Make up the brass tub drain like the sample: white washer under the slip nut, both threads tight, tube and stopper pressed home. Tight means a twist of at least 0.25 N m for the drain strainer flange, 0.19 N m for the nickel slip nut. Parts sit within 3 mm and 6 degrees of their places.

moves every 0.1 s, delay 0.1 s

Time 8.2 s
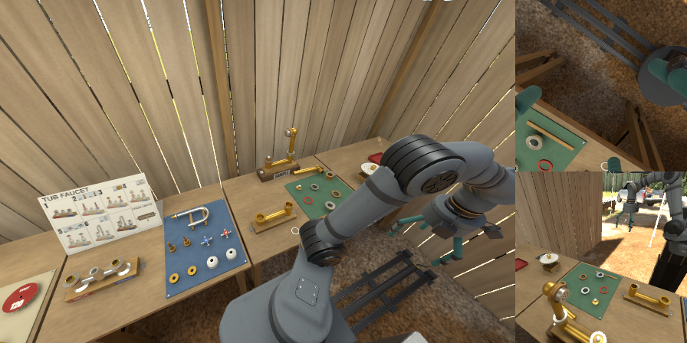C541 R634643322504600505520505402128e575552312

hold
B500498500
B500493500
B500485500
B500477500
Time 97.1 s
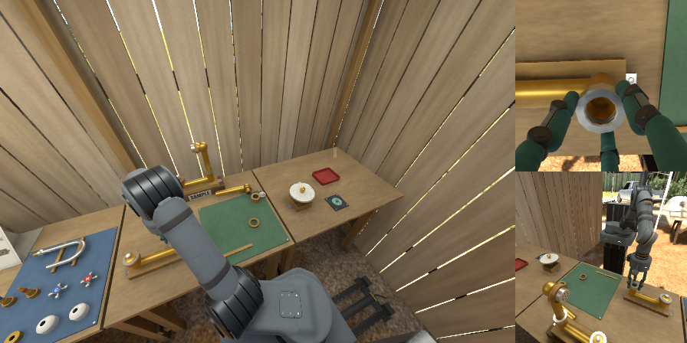C541 R415679338500600500544500590052e451569308

hold
hold
R500500500500500500509
hold
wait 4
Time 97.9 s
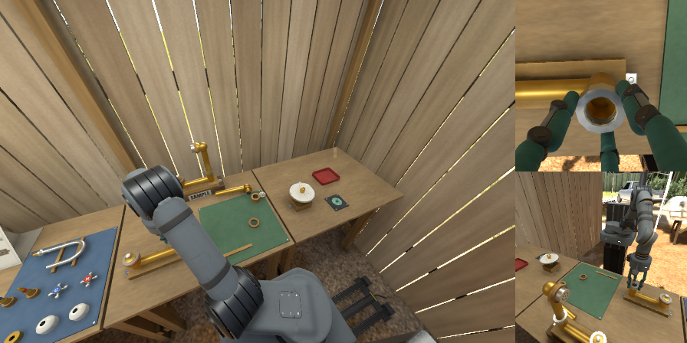C541 R415679338500600500544500590054e450569308

hold
hold
R500500500500497500500
R501500501500478500500
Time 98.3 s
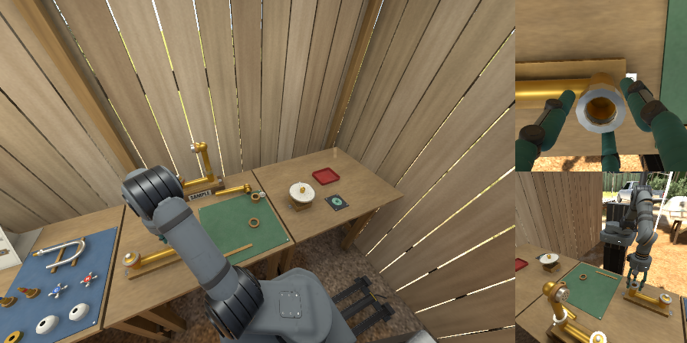C541 R415679338500600500543500590061e450569308

R501500501500456500500
R500500500500446500500
R500500500500445500500
R500500500501445500500
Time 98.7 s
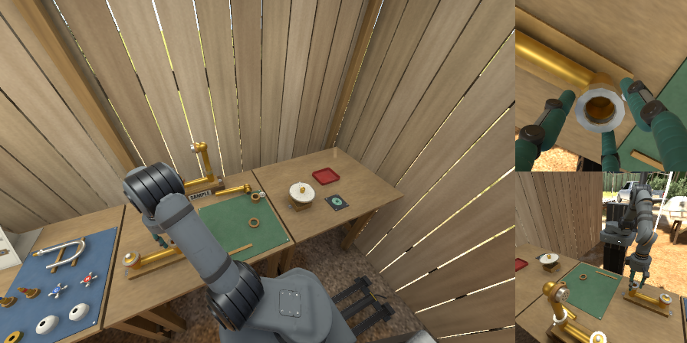C541 R415679338500600500479500598061e450568310

R500500500501444500500
R500500500500444500500
R500500500500444500500
R500500500500445500500
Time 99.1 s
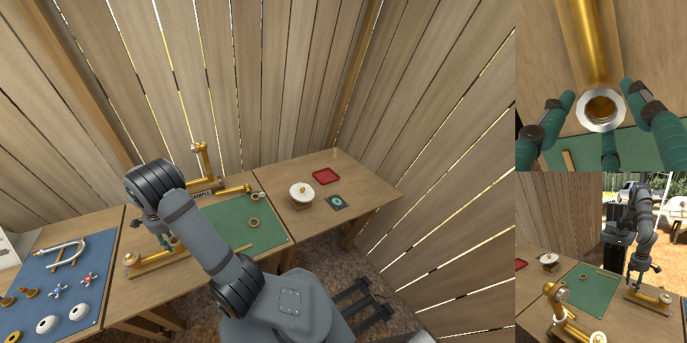C541 R415679338500600500412500548061e451566312

R500500500500445500500
R500500500500445500500
R500500500500444500500
R500500500500444500500
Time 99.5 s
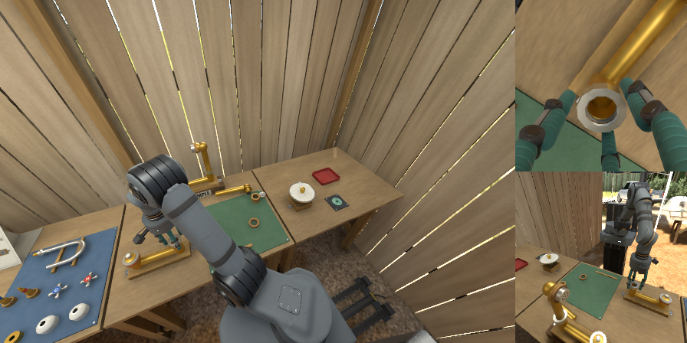C541 R415679338500600501406500465061e451566314

R500500500500445500500
R500500500500445500500
R500500500500445500500
R500500500500445500500
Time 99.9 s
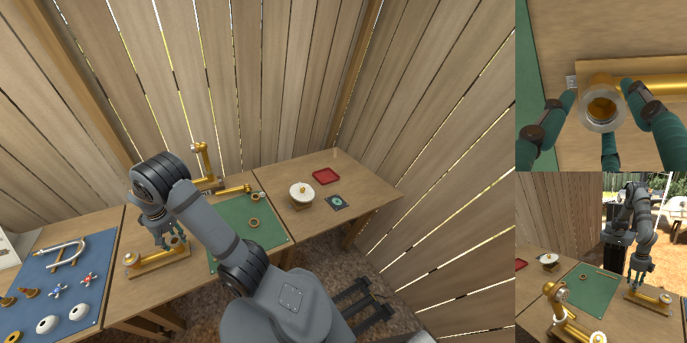C541 R415679338500600501465500406061e452565316

R500500500500444500500
R500500500500445499500
R500500500500445499500
R500500500500444500500
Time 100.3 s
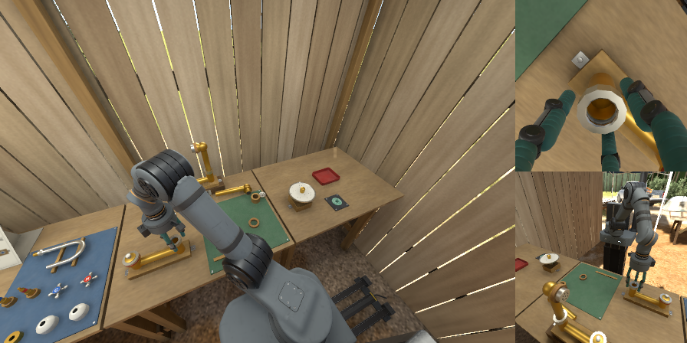C541 R415679338500600500548500412061e453565318

R500500500500447500488
R500500500500466500500
hold
hold
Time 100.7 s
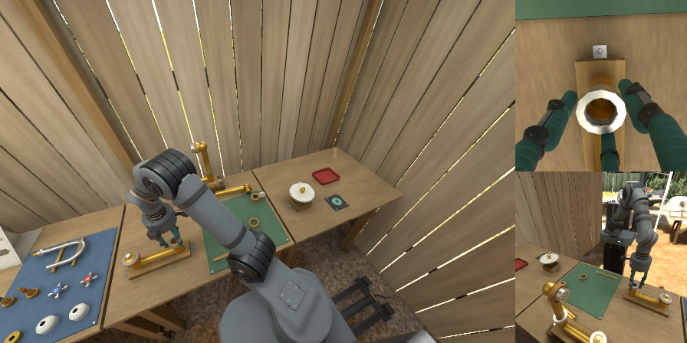C541 R415679338500600500590500457053e454566319

R501500500500503500500
R501500500499522500500
R501500500499544500500
R501500500500554500500e496499494
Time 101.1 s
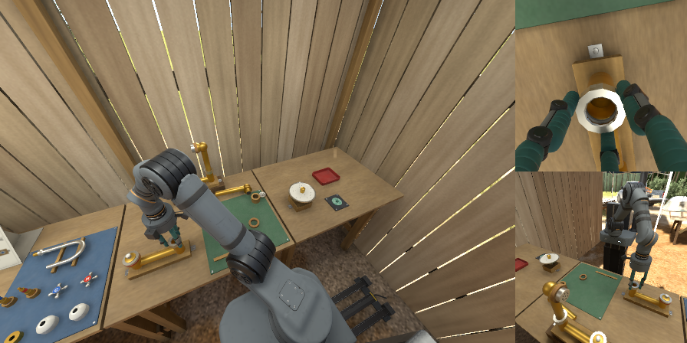C541 R415679338500600500578500437052e454566319

R501500500500555500500
R501500500500556500500
R501500500499556500500
R501500500499555500500
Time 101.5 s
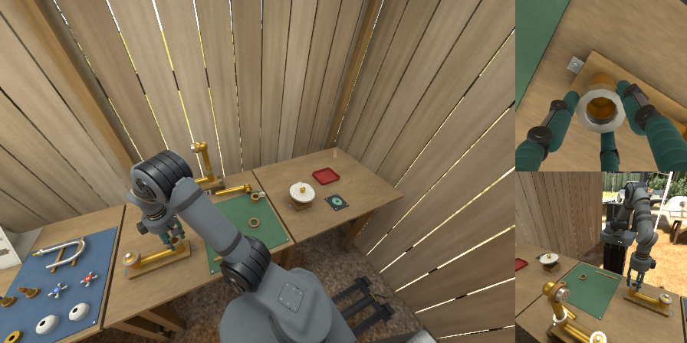C541 R415679338500600500504500400052e453565317

R501500500499555500500
R501500500500556500500
R501500501500556500500
R501500501499555500500
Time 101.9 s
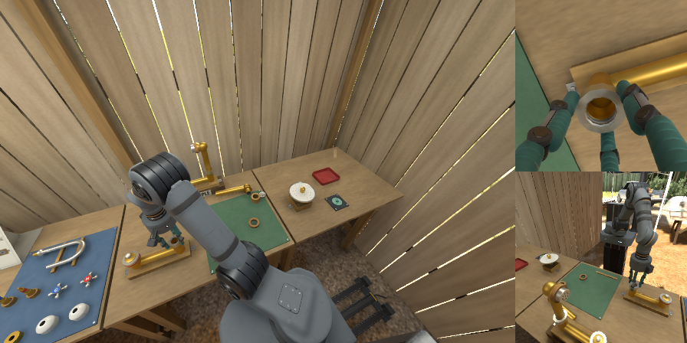C541 R415679338500600500427500432052e452565316

R501500501499555500500
R501500501500556500500
R501500501500556500500
R501500501499556500500
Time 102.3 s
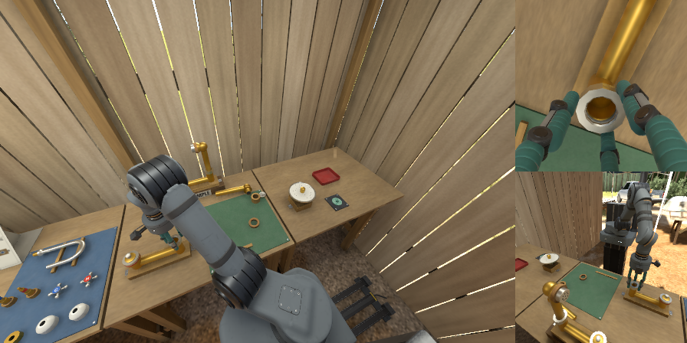C541 R415679338500600500401500510052e452566314

R501500501499556500500
R501500501500555499500
R501500501500555499500
R501500501500556500500
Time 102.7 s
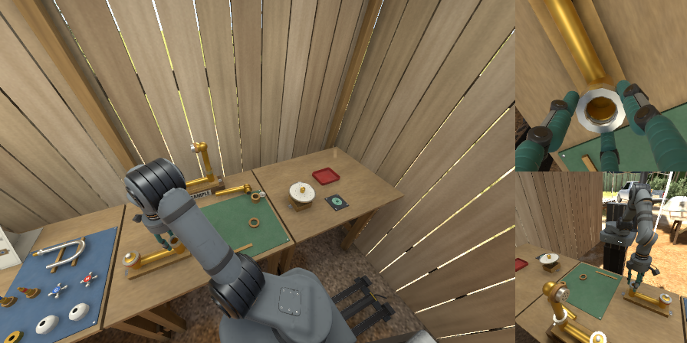C541 R415679338500600500442500582052e451567312

R501500501500556500500
R501500501500556500500
R501500501500553500500
R501500501500534500500
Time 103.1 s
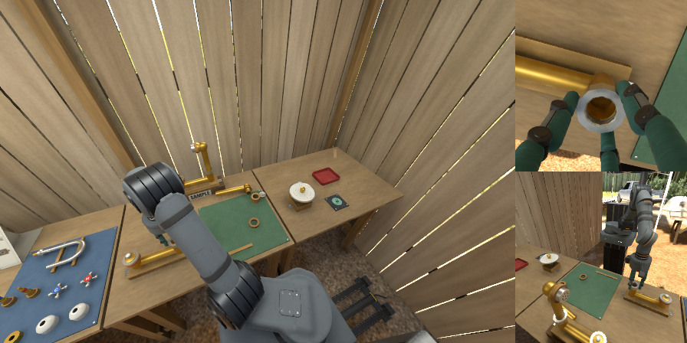C541 R415679338500600500524500597052e451568310

R501500501500512500500
hold
hold
R500500500500500500500
hold
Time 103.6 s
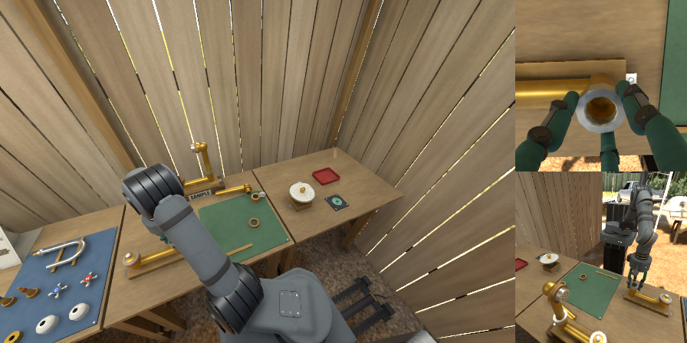C541 R415679338500600500544500590052e451568309

hold
hold
R501500500500500500509
hold
hold
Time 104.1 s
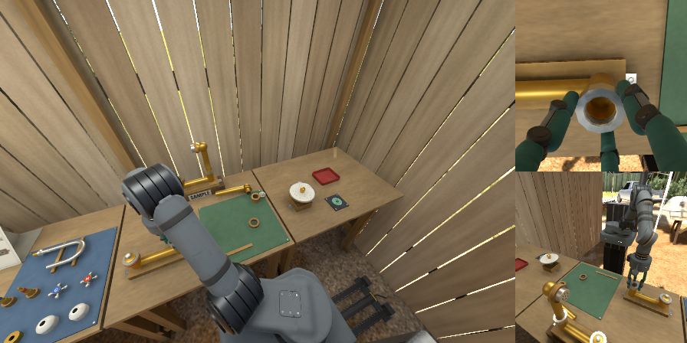C541 R415679338500600500544500590055e450568309

R499500500
R499500500500492500500
R500500500500470500500
R501500501500452500500
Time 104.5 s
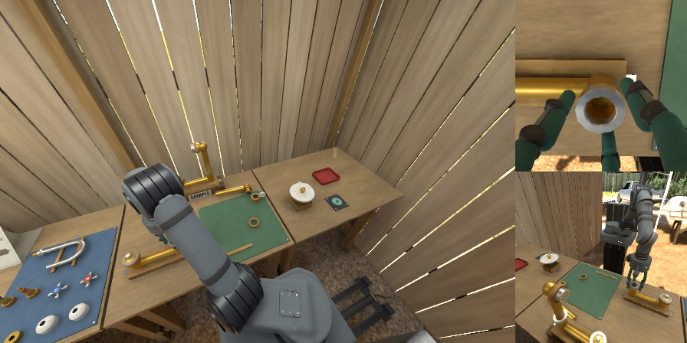C541 R415679338500600500534500594061e450568309

R501500501500446500500
R500500500500445500500
R499500500500444500500
R499500500500444500500
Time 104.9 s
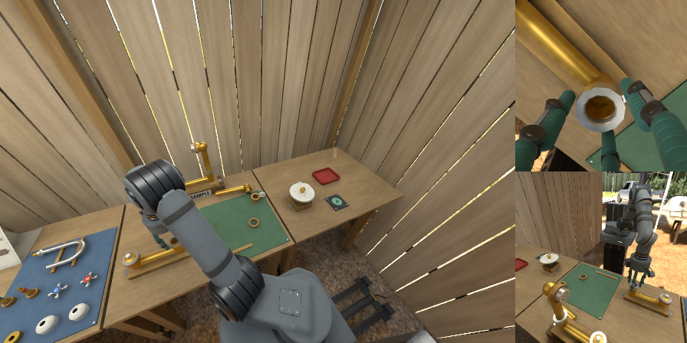C541 R415679338500600500453500588061e451567311

R500500500500444500500
R501500500500445500500
R501500500500445500500
R500500500500445500500
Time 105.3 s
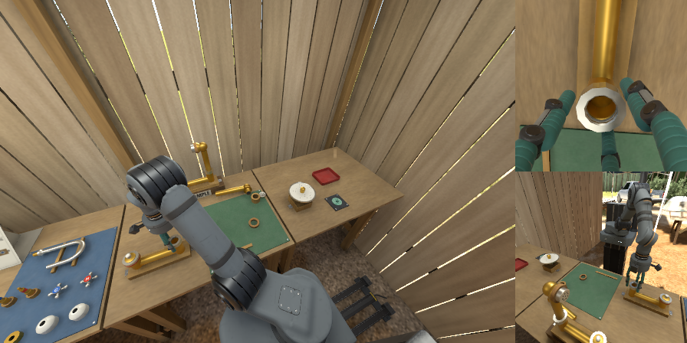C541 R415679338500600500405500532061e451566313

R499500500500445500500
R500500500500444500500
R500500500500445500500
R500500500499445500500
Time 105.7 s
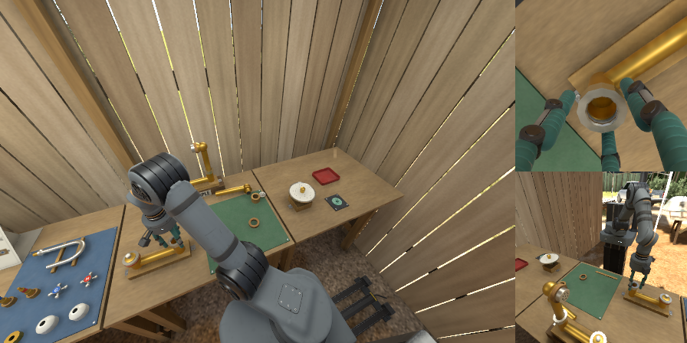C541 R415679338500600501420501441061e452566315

R500500500499445500500
R500500500500445501500
R500500500500445500500
R500500500500444500500
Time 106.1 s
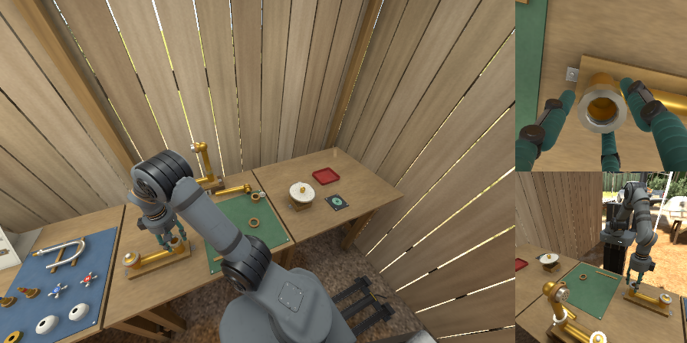C541 R415679338500600500492500400061e453565318

R500500500500444500500
R500500500500445500500
R500500500500445500500
R500500500500451500489
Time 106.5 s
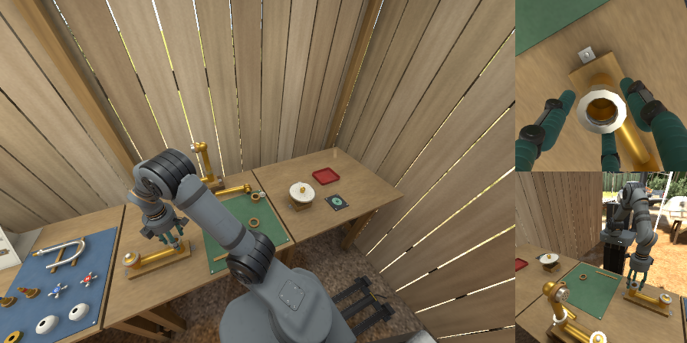C541 R415679338500600500570500429061e454566319

R500500500500473500500
hold
hold
hold
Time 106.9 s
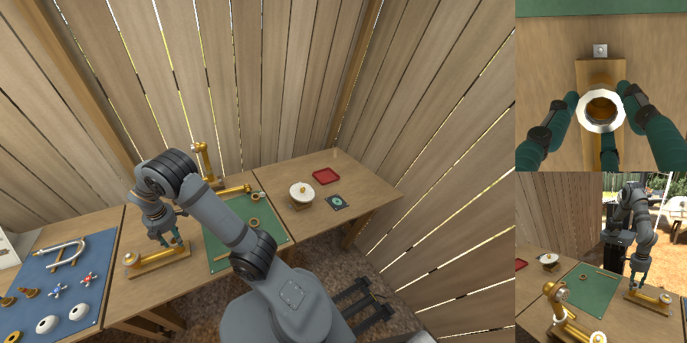C541 R415679338500600500590500457052e455566320

hold
R501500500500522500500
R501500500500545500500
R501500500499552500500
R501500500499553500500
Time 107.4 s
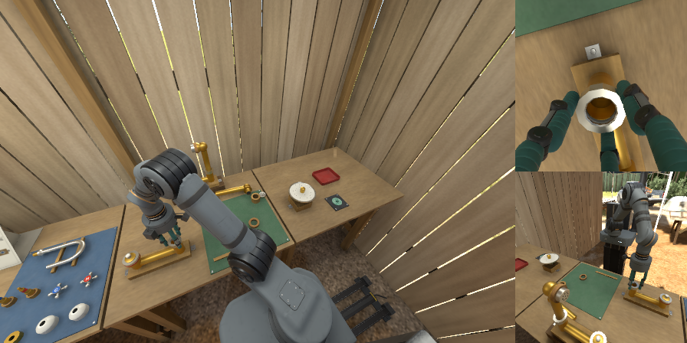C541 R415679338500600500578500438052e455566320

R501500500499553500500
R501500500500552500500e495499494
R501500500500551499500
R501500500499552500500
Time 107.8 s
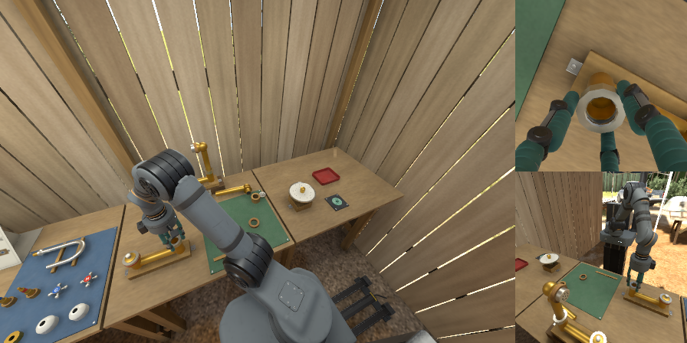C541 R415679338500600500499500400052e453565318

R501500500499552500500
R501500501500552500500
R501500500500552500500
R501500501499552500500
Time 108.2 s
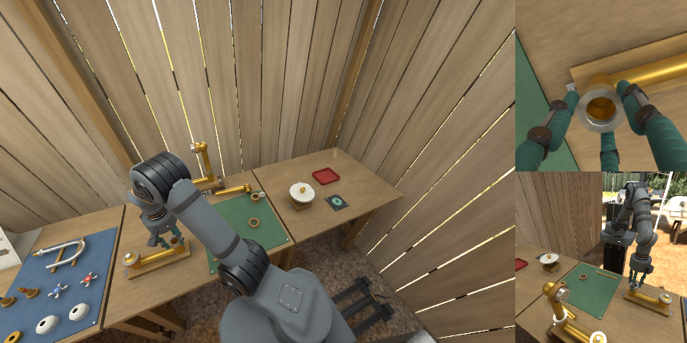C541 R415679338500600500427500431052e452566316

R501500501499552500500
R501500501500552500500
R501500501500552499500
R501500501500552499500
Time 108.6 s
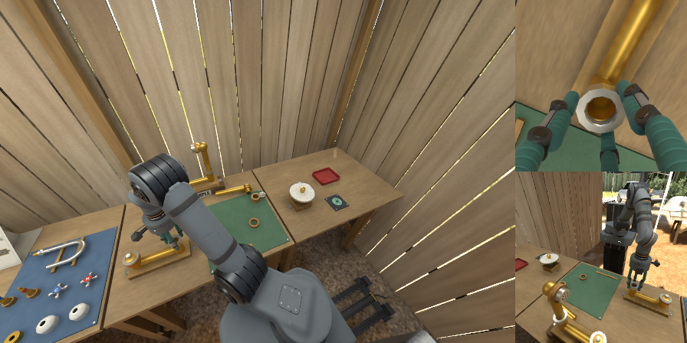C541 R415680338500600500400500504052e452566315

R501500501500552500500
R501500501500550500490
R501500501500541500500
R501500501500531500500
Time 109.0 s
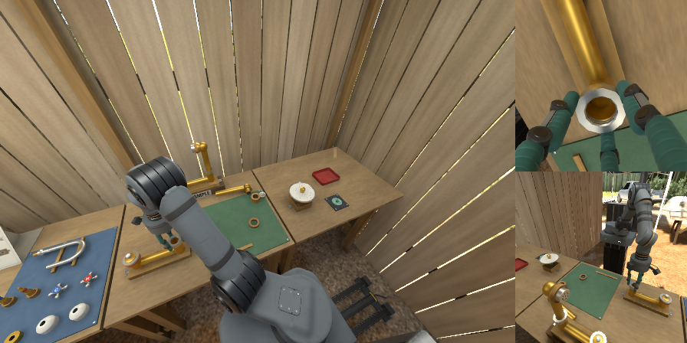C541 R415680338500600500433500574052e451567313

R501500501500526500500
R501500501500525500500
R501500501500519500500
R501500501500513500500
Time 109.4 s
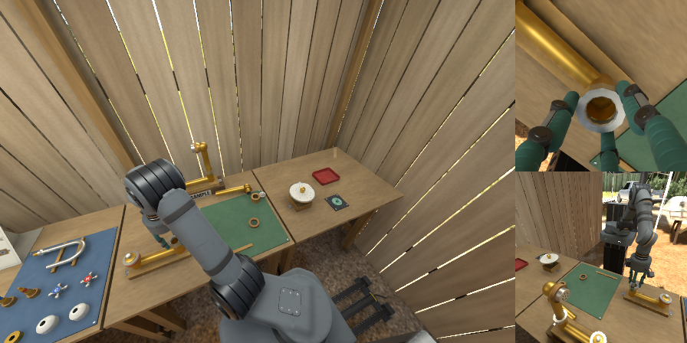C541 R415680338500600500471500596051e451567312

R501500501500511500500
R501500501500510500500
R501500501500510500500
R501500501500510500500
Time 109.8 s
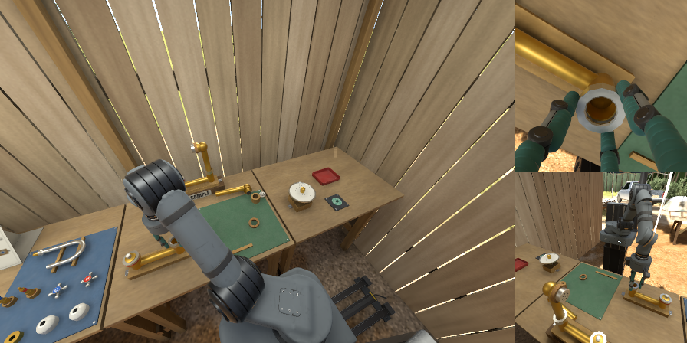C541 R415680338500600500489500599051e451567311

R501500501500511500500
R501500501500510500500
R501500501499508500500
R501500501499506500500
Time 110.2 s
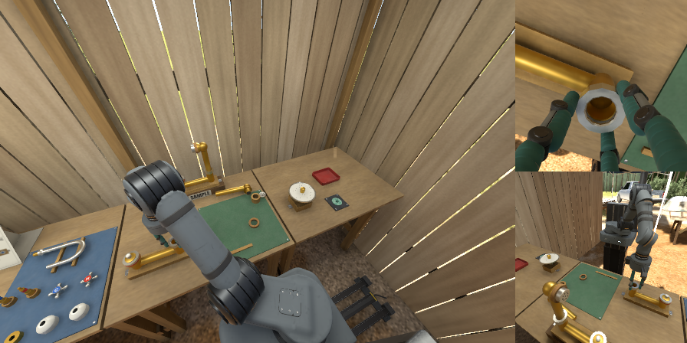C541 R415680338500600500504500600051e450567311

R501500501500505500500
R501500501500504500500
R501500501500504500500
R501500501500504500500
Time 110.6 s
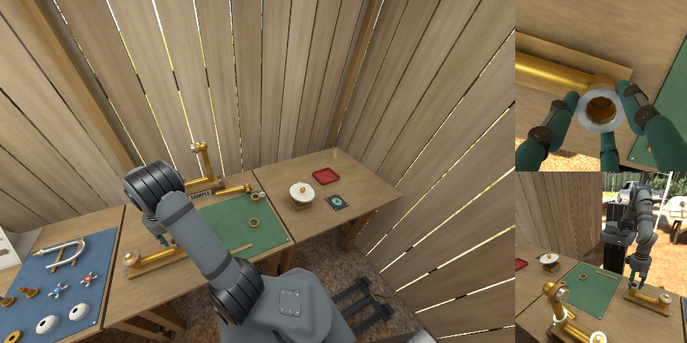C541 R415680338500600500511500599051e450567311

R501500501500503500500
R501500501500503500500
R501500501500505500500
R500500500500499500500
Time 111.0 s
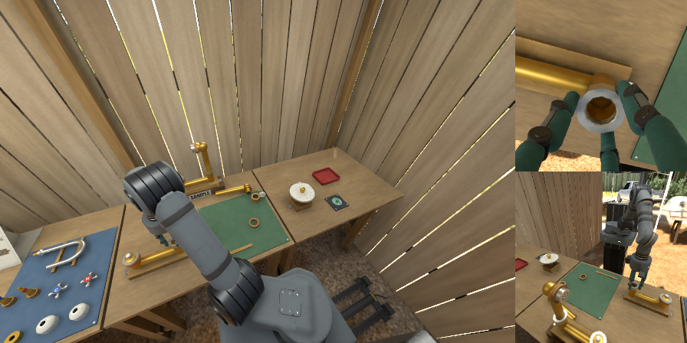C541 R415680338500600500515500599052e450567311

hold
hold
hold
hold
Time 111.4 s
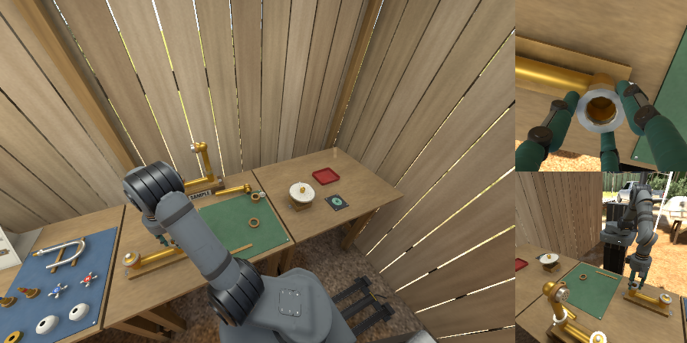C541 R415680338500600500515500599051e450568311

R500500500500500500514
hold
hold
R500500500
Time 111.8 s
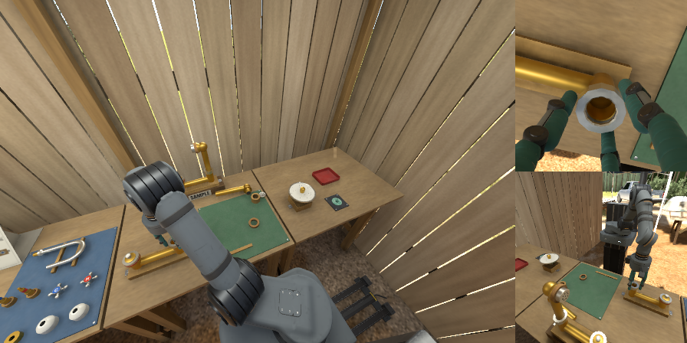C541 R415680338500600500514500599061e450568311

hold
hold
R500496500
R500487500500499500500
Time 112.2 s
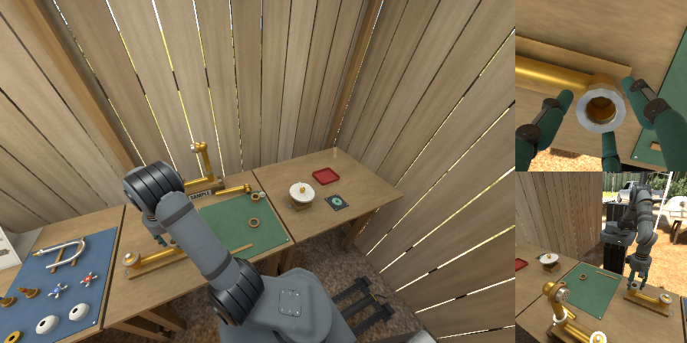C541 R415680338500600500514500599066e450568311

R504478506501495501515
R512473522502487503500
R519475536504480504500
R523484545507474505500
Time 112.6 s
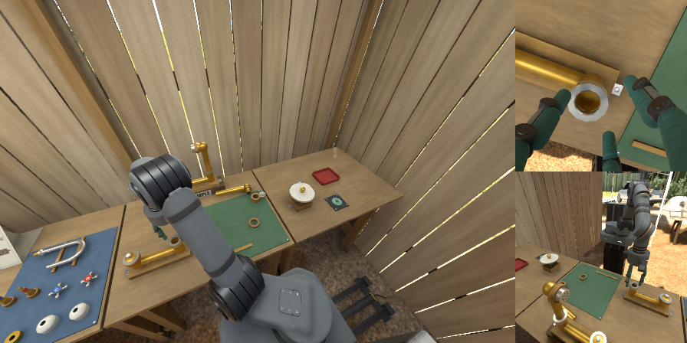C541 R418670344497600503500497600075e456563311

R524492548510469505500
R524497547512466503500
R524499546512465501500
R524500545511463497500
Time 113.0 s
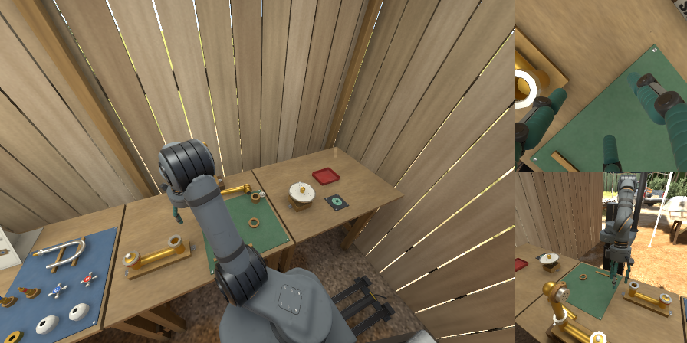C541 R428666365486598513455482587081e467558318

R525502545511462494500
R524504544509462492500
R524504543508461491500
R524505543507461490500
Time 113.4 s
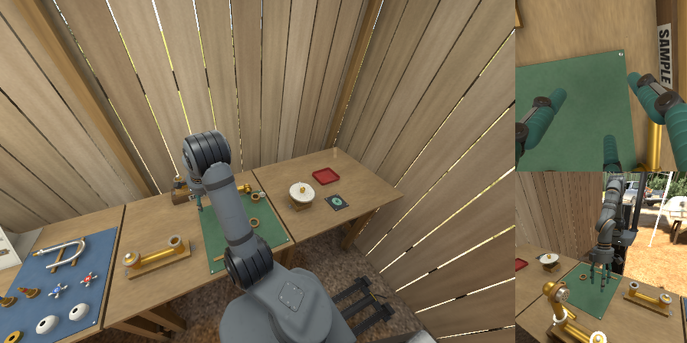C541 R439667385486597519413479544081e474559330

R524506543506462489500
R524508542503463489500
R524509540499465488500
R523510538496468489500
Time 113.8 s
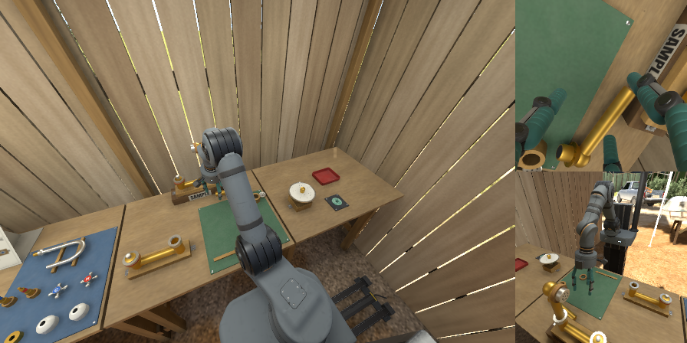C541 R449671404491598518401494487081e479565345

R521512535495471490500
R518512532495476492500
R515512528495480494500
R514513526495484496500
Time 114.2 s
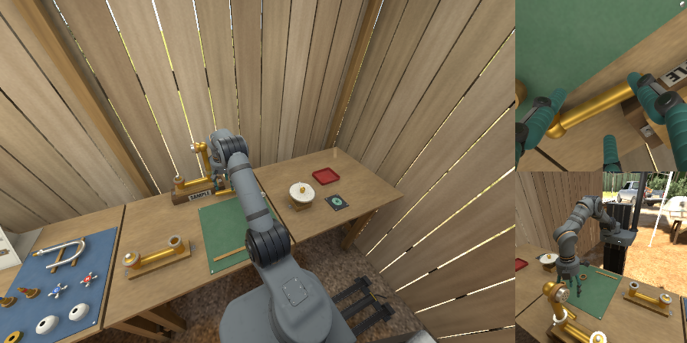C541 R458676419501600507415505448081e482580362

R513514523496487497500
R510515518498489498500
R507514513499492499500
R504512508500495500500
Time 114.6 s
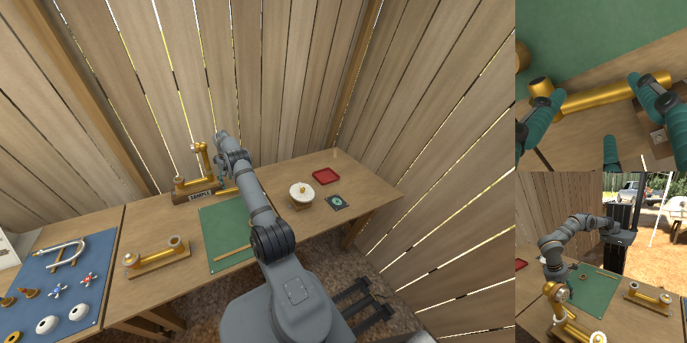C541 R463682427505600501426505432081e484598373

R501509505500497500500
R500504502
R500501501
hold
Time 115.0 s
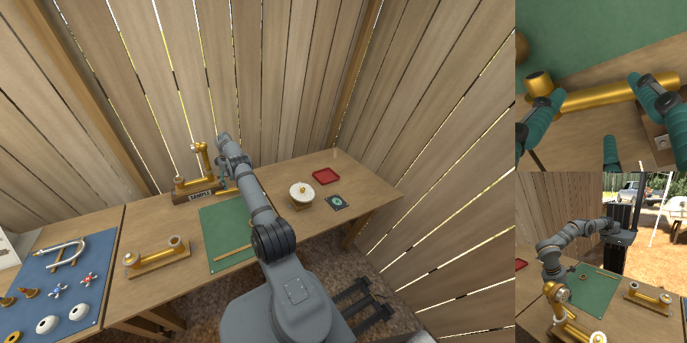C541 R464685429505600501429504429081e484606375

hold
R499511502500499501500
R499522503
R500529503500499501500
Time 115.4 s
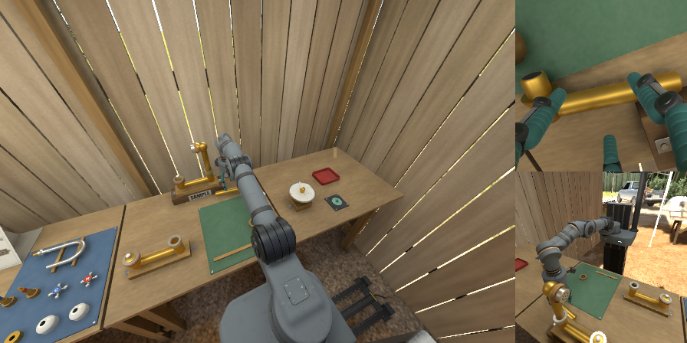C541 R464689430504600501430504429081e484607375

R500531502
R501527501
R501519501
R500510501
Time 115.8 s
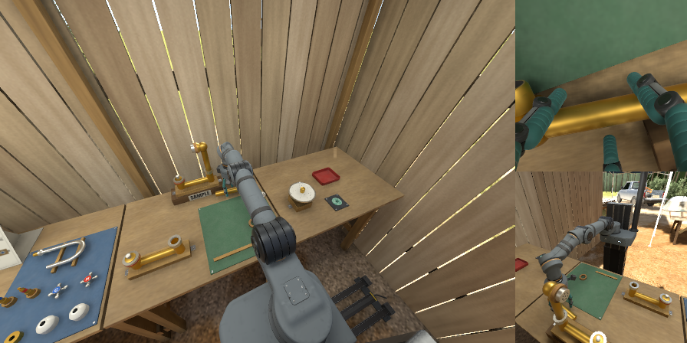C541 R464701430504600501430503428081e484615376

hold
hold
R500499500500500500460
R500500500500500500460
R500500501500500500460
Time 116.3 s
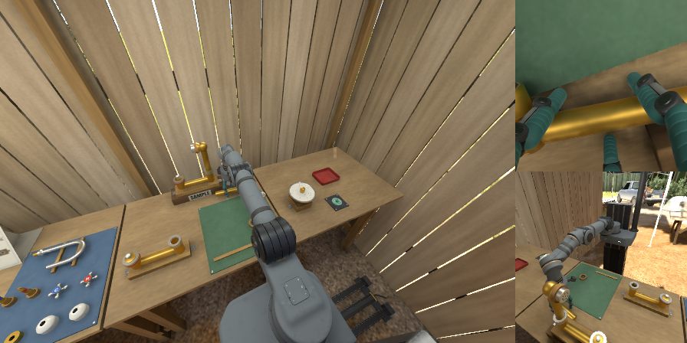C541 R464702430504600501430503428081e484617376

R500500500500500500460
R500500500500500500464
hold
hold
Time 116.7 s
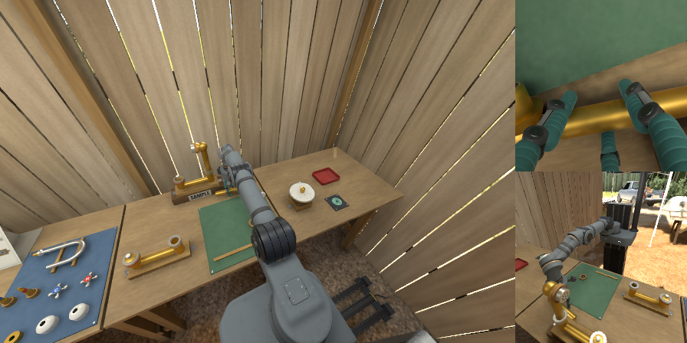C541 R464702430504600501430503428053e484617376

hold
hold
hold
hold
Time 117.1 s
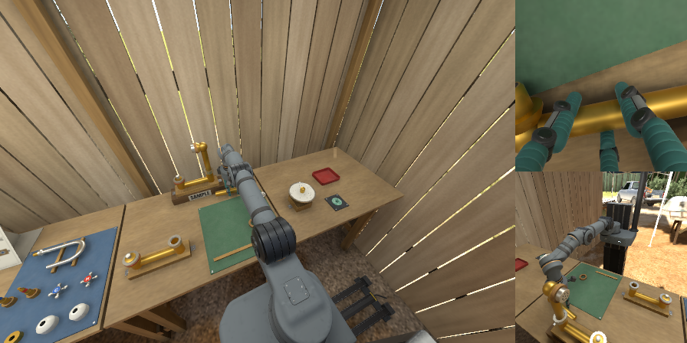C541 R464702430504600501430503429046e484617376

hold
R498499496
R496497491
R493497484
